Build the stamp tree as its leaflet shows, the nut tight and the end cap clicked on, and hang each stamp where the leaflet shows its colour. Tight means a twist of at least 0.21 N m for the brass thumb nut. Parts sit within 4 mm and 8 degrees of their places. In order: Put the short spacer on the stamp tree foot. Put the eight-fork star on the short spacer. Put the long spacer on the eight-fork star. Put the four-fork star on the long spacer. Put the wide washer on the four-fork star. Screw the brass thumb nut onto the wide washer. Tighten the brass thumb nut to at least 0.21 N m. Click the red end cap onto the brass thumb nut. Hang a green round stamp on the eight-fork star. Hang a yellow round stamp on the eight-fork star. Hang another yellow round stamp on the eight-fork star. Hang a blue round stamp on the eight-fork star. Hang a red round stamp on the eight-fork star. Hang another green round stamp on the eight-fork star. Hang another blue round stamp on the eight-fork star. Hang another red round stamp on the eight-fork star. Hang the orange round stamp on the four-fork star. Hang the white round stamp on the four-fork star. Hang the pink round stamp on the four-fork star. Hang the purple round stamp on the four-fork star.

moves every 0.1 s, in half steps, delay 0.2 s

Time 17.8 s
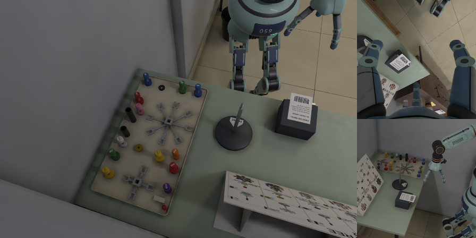C563 R596656405500600499600500508142t500418647i571541647m429541647e590559485

hold
R500494500
R501480498e500482500
R501464498e500464500
R499452497e499454502
R499452497500500500500e499456502
R501452498e499454502
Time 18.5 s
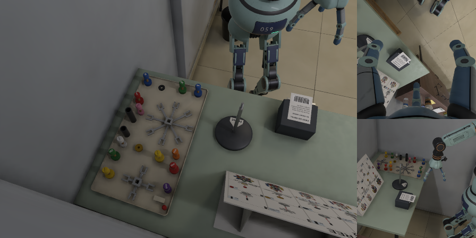C563 R596650404500600499600500508142t500418647i571541647m429541647e590555485

R500458500e501454498
R499462497e499454497
R500464500e500454496
R501474503e501454494
R500490504e501468491
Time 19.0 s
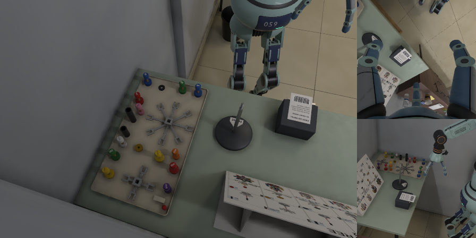C563 R596637404500600499600500508142t500418647i571541647m429541647e590543485

R499502502
hold
R500498504500500500500
R501494503
hold
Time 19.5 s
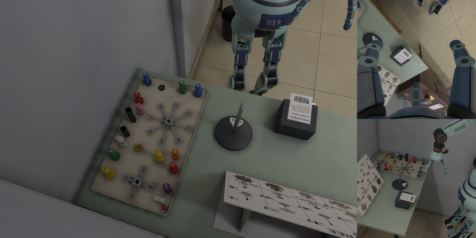C563 R596636404500600499600500508142t500418647i571541647m429541647e590536484

B502498498
B507494493
B513488487
B518482482
B523477477
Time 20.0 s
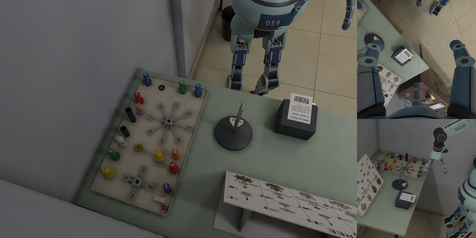C563 R594635403500600499600500506142t500418647i571541647m429541647e589536483

B527474473
B530470469
B533467466
B535465464
B537463462
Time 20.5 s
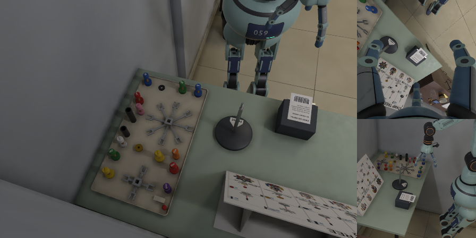C563 R572635388500600499600500496142t500418647i571541647m429541647e576536469

B537462461
B536463462
B535464464
B533466466
B531469469
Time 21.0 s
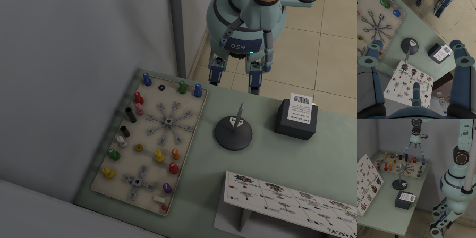C563 R537636371500600499598500482142t500418647i571541647m429541647e554536451

B528473472
B523478476
B519481480
B514486485
B508492491
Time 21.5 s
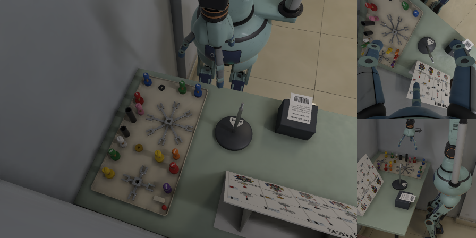C563 R510636361500600499596500471142t500418647i571541647m429541647e534536439

hold
hold
hold
hold
hold
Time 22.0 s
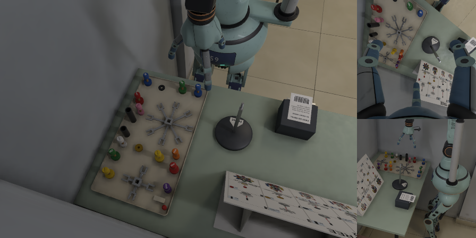C563 R505635360500600499595500469142t500418647i571541647m429541647e529536436

hold
hold
R500500500t500501500i499500500m501500500
R492506498502506501500t500512500i490494500m510494500
R482512494503512502500
R468522490506522506500t500510499i491495499m509495499
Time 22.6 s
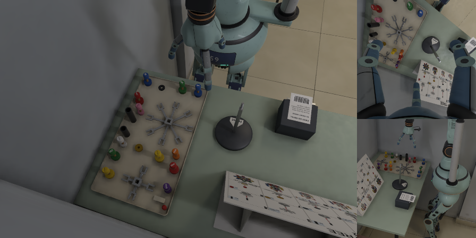C563 R504635360500600499595500469142t500418647i571541647m429541647e529536436

R458530489509530508500t500507499i491495499m509495499
R454534487508534510500t500506500i490494500m510495500
R451534485507536511500t500505500i490494500m510494500
R451534485509536512500t500506500i489494500m511494500
R452536487509536512500t500507500i490494500m510494500
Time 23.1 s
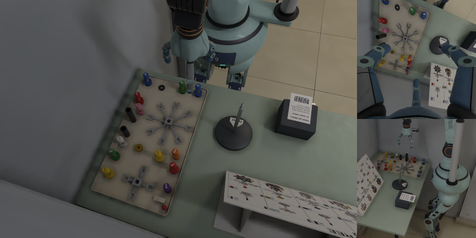C563 R495642358496600506586507449112t500435646i555531646m445532646e525538426

R452536487506534513500t500508500i490494500m510494500
R452536487506534513500t500509500i490494500m510494500
R452538487507536516500t500509500i490494500m510494500
R453538486507534516500t500509500i490494500m510494500
R455540485504534516500t500511500i490495500m510494500
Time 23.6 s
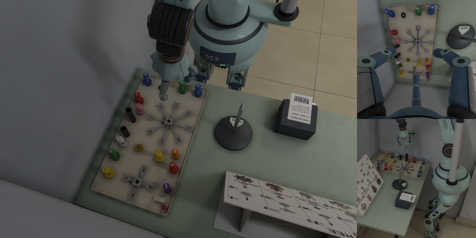C563 R481652355489598517563520425081t500445646i539523647m461523647e518543412

R454540487504534516500t500512500i495498500m504497500
R453540488503534518500t500512500i496498500m504498500
R454538487503532518500t500502500
R454536487503532518500t500506498i489493496m512493496
R453536486502532520500t500505500i500499500m501500500
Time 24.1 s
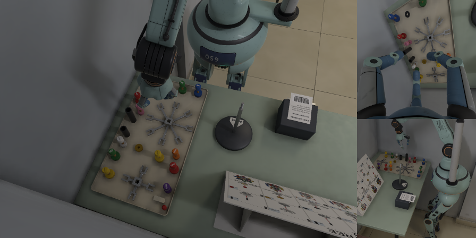C563 R468663352482595527531531410053t500462647i528517647m471516647e510552398

R451534485502532520500t500508499i493496498m507496498
R449534484501532522500t500502501i505503502m495503502
R451532485501530522500
R451532485501530522500
R449532484502530524500
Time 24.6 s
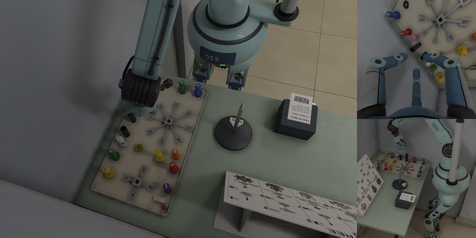C563 R455672348476590537496537407038t500470646i522513645m478513645e503563386

R447532483500530523500
R449532484500530523500
R453532486500526523500
R468532488499518518500
R481530493498510511500
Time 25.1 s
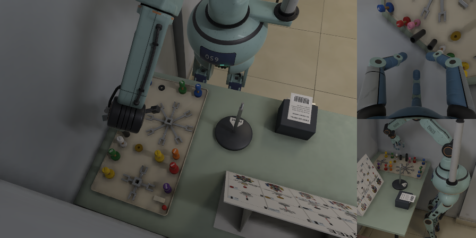C563 R440681345470584546462534414046t500469647i527516647m473516647e495578377

R492518498
R498506499499500502500
R500500500
hold
hold
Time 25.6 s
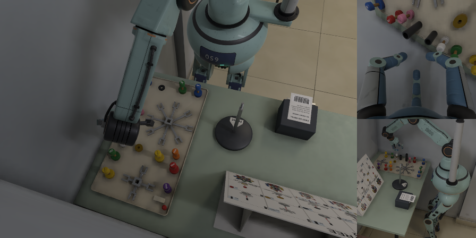C563 R435687343467581549451530418046t500469647i527516647m473516647e492585373

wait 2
R500512500
R499528502
R500552504
R499570506
R498578503
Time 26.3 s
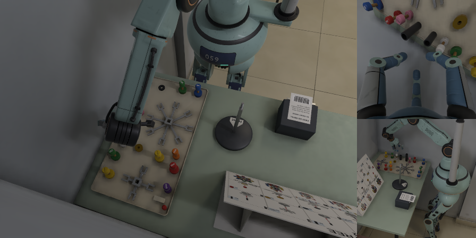C563 R435690343467581549451529418046t500469647i527516647m473516647e492587373

R499576502
R500562500
R500542500
R500528500
R500518500
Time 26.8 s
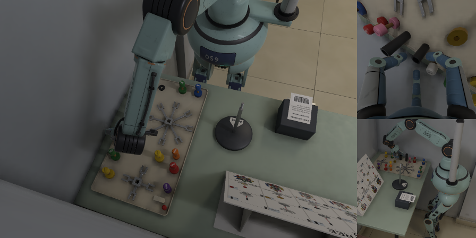C563 R435709344467581549451530418046t500469647i527516647m473516647e489599368

R500508500
hold
hold
Rt500506500i495497500m505497500
Rt500512500i489494500m511494500
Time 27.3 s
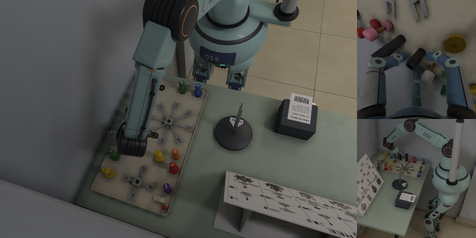C563 R435713344467581549451529418046t500469647i527516647m473516647e488602367

Rt500512500i489494500m511494500
Rt500503499i496498498m504498498
Rt500505497i493496496m507495496
Rt500507497i492495496m509493495
Rt500508497
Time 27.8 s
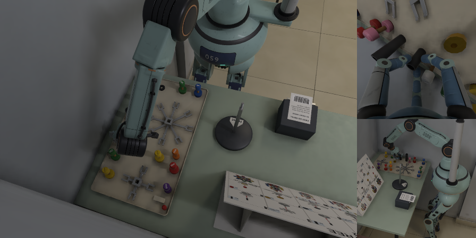C563 R435713344467581549451529418026t500478647i517510646m482512647e488602367

Rm506493497
Ri499499499
Ri499499499m505492497
hold
R500498500
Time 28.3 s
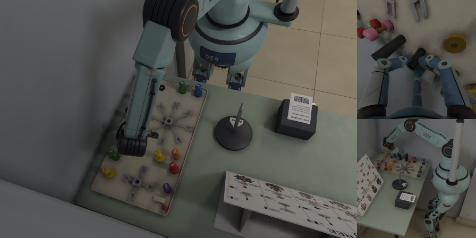C563 R435713344467581549451529418019t500479646i511507643m484512646e488602367

R500484500
R502466501
R504450500m504491497
R514440499
R544440501
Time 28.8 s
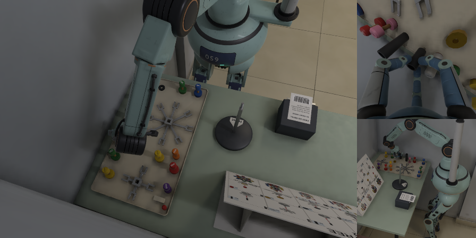C563 R435708344467581549451529418019t500479646i511506643m484511646e489599368

R576446501
R590450502
R597448502
R597448502
R595450501m504490497
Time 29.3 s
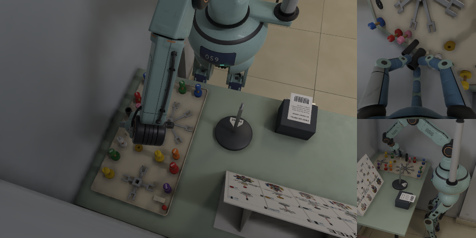C563 R452693344467581548451529418019t500479646i511506643m483511646e498584371

R597450502
R597448502
R594448502
R594448502i499500500m506492496
R597446502
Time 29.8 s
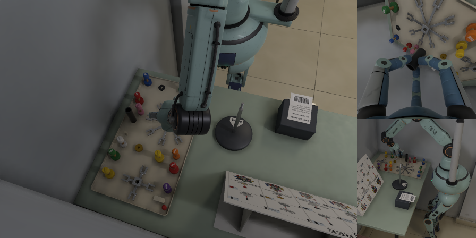C563 R478679344466581548451529418020t500479646i511506643m482510646e513570376

R597446502
R595448501
R593446500
R592444499
R593442500
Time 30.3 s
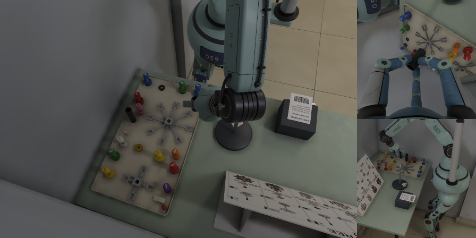C563 R505664344467581548451529418019t500479646i510506643m482510646e527560382

R592442501
R591444500
R586452500502502501500
R579468500
R547500500
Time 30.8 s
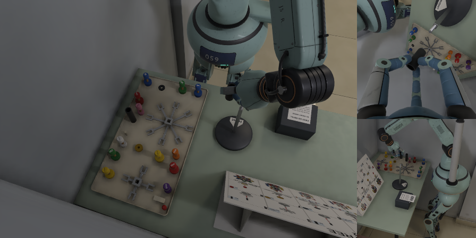C563 R530648344467581548451529418019t500479646i510506643m482510646e537555389

R514524499
R500522500
R498510499
hold
hold
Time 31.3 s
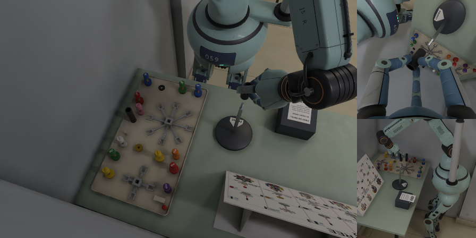C563 R538649344467581549451530418019t500479646i510506643m482510646e541556388

hold
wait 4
R501512498498500499500
R499526497497500498500
R498530496497500498500
R499530497498500496500
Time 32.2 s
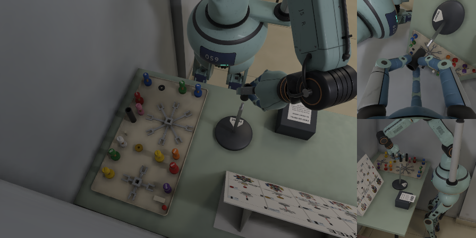C563 R538651344467581548451529418019t500479646i510506643m482510646e541557387

R501532498
R500534500
R500536500
R500536500
R500528500
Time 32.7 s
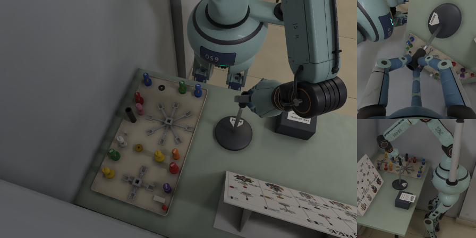C563 R538660343469582547451529418019t500479646i510506643m482510646e542559384

R500518500
R500514500
R500510500
R500506500m507493496
hold
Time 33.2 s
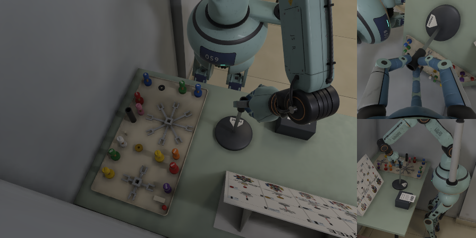C563 R538667343469582547451529418019t500479646i510506643m482510646e542562381

hold
hold
R500514500
R500530500
R500544500
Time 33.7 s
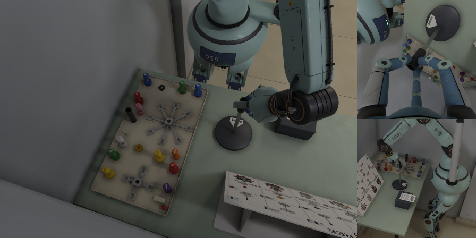C563 R538667343469583547451529418019t500479646i510506643m482510646e542562381

R500552500
R500562500
R500572500
R500576500
R500578500
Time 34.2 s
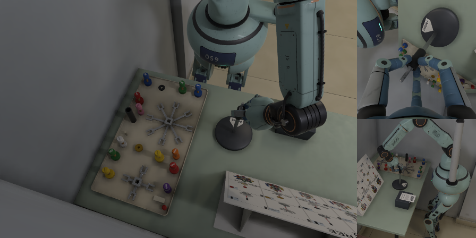C563 R538682343469582547451529418019t500479646i510506643m482510646e543568376

R500582500
R500578500
R500568500i499499499m505492497
R500554500
R500534500
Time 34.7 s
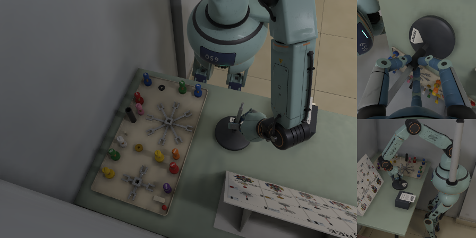C563 R538703343469582548451529418019t500479646i510506643m483510646e545581366

R500518500
R500508500
hold
hold
hold
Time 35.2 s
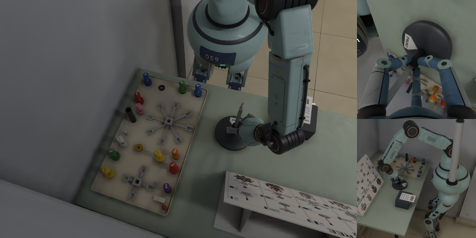C563 R538710343469582547451529418019t500479646i510506642m482510646e546587363

Rt500503499m503496499
Rt500499500m501500500
Rt500498500i502501500m498501500
Rt500496500i504502501m496502500
Rt500493500i510506502m493503500
Ri511506503
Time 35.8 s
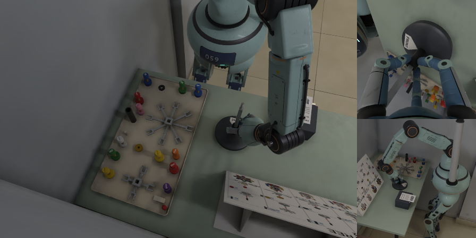C563 R538710343469583547451529418022t500477646i510506642m481512647e546587363

Ri510506503
Rt500499500i507504502
hold
hold
R509490489i501501501
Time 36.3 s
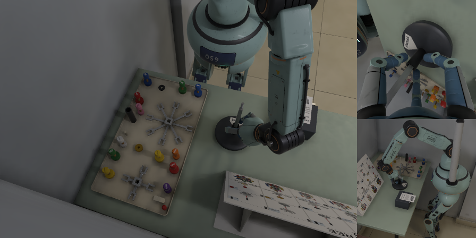C563 R538710343469582547451529418041t500471646i523513646m475514647e546587363

R517478475i501501501
R518458457497502501500
R511448446495506501500
R480478444488516500500
R445516448481524500500
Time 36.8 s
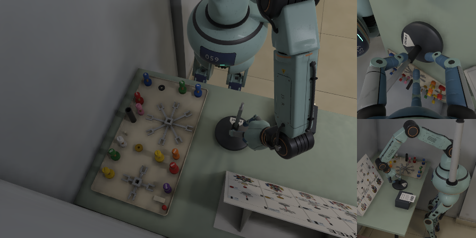C563 R541703336469583546450527418042t500471646i525515647m475514647e547586364

R422530470479528499500
R414524495478530498500
R413514518478530498500
R411510533479528499500
R405508541480530498500
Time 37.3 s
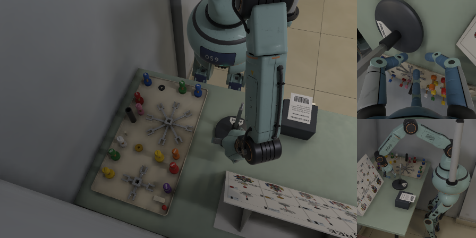C563 R524707328480590538431514429042t500471646i525515647m475514647e535586363

R408504545483530497500
R406502549483532497500
R409502548484532495500
R406498549484532495500
R409496548487532495500
